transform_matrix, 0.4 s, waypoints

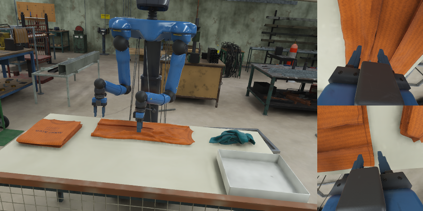R 325 -310 75, 10 0 -99, 8 -100 1, 44. L 419 -9 43, 3 0 -100, -100 0 -3, 50. Base. Camera 1822 178 736, -94 -5 -35, -7 100 6
right matrix: 0.991 0.082 0.101 0.325 0.083 -0.997 0.000 -0.310 0.101 0.009 -0.995 0.075; gripper: 0.044
left matrix: -0.001 -0.999 0.035 0.419 -1.000 0.001 -0.002 -0.009 0.002 -0.035 -0.999 0.043; gripper: 0.050
base: 0.000 0.000 0.000

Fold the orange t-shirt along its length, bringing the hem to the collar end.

left matrix: -0.002 -0.999 0.034 0.421 -1.000 0.002 -0.001 -0.009 0.001 -0.034 -0.999 0.053
